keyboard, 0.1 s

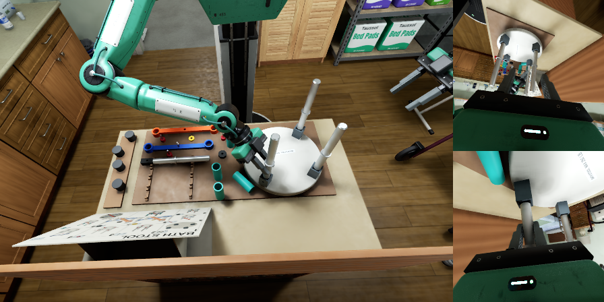R 98 624 338, 60 68 -43, 58 0 81, 22. L 461 452 450, -63 76 -14, 22 0 -98, 56. Base. Camera 766, -5 84 54, 100 5 0

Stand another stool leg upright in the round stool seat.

R> x22
